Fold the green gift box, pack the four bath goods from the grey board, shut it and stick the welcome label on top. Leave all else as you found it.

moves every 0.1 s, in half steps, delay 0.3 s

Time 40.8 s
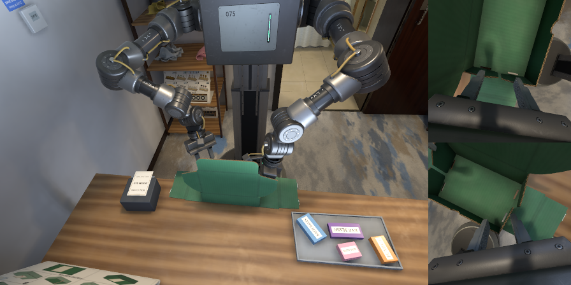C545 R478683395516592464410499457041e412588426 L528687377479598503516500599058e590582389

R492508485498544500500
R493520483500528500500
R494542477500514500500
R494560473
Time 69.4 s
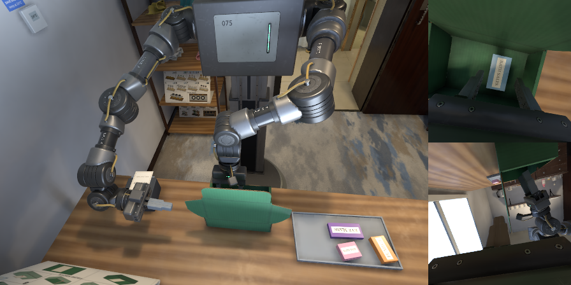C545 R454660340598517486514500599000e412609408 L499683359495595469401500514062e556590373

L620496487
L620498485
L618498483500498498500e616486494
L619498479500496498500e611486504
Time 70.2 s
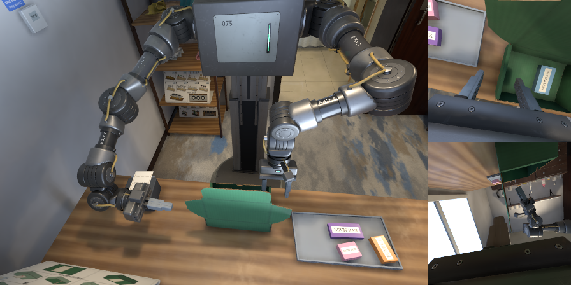C545 R454660340598517486514500599000e412610408 L540676354496595469401500512062e596583367

L612502457500492500500
L611506453500492500500
L608510448500492500500
L604514444500490500500
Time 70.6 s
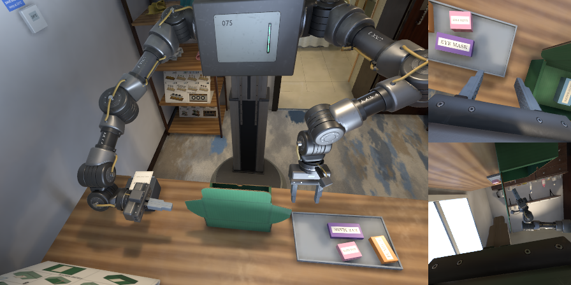C545 R454660340598517486514500599000e412609408 L562675347497595469400500508062e618581371

L601516439500490500500e545498525
L599518437500490500500e537502522
L597518437498490500500e529506519
L595520440498490498500
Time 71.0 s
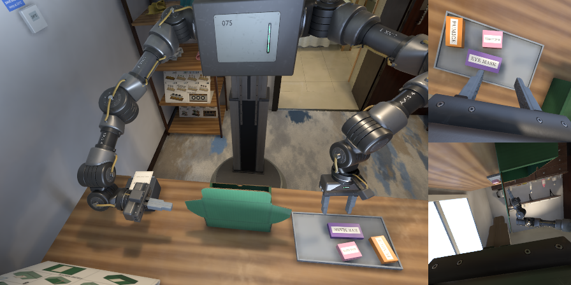C545 R454660340598517486514500599000e412609408 L584677337499595469400500502062e635582378

L586518443498490498500
L570514455500492500500
L550508468500494500500
L525504484
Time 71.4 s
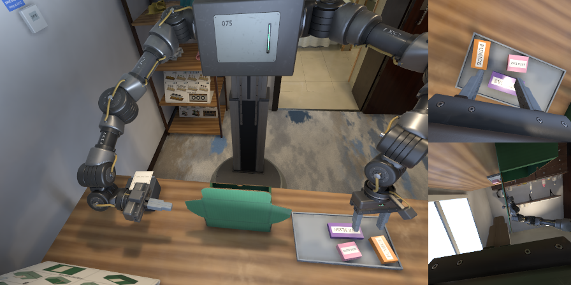C545 R454660340598517486514500599000e412609408 L603681324501595469400500495062e641583382

hold
L500500500
hold
hold
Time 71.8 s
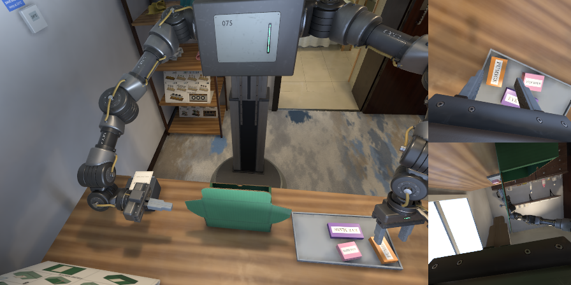C545 R454660340598517486514500599000e412609408 L614683317503595470400500491062e641585382

L503524496500500500497
L505548495
L507560495
L505556495
L503550494
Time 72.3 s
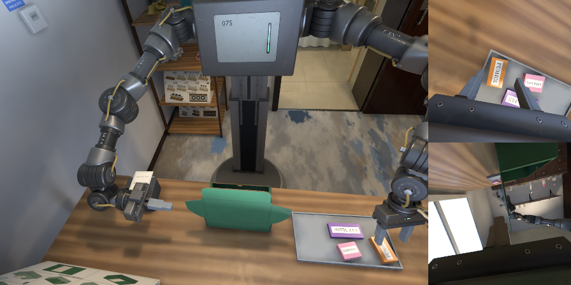C545 R454660340598517486514500599000e412609408 L614684317503595469400500491062e640586382

L501542496
L500524500
hold
L500500500
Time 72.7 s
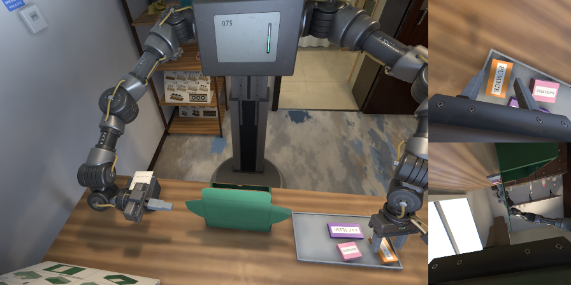C545 R454660340598517486514500599000e412609408 L615696316503595470400500491059e637593381

L500500500500500500482
hold
hold
hold
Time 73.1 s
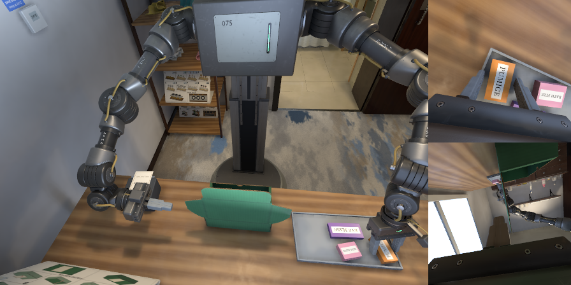C545 R454660340598517486514500599000e412609408 L615699315503595470400500491059e635595381

L500500500500500500497
hold
hold
L500472500500500500496
L498444502500500500509
